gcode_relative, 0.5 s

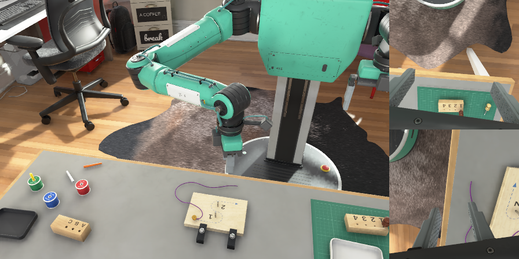R 575 -155 845, -1 -1 -100, 92 39 -1, 40. L 432 182 996, 0 0 -100, 0 100 0, 110. Camera 1214 -19 1488, -73 -27 -63, -31 95 -4

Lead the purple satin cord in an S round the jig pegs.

T1 G91 G1 X17.3 Y15.6 Z-14.5 A0.0 B0.0 C-5.8 S39.7
T2 G91 G1 X0.0 Y0.1 Z0.0
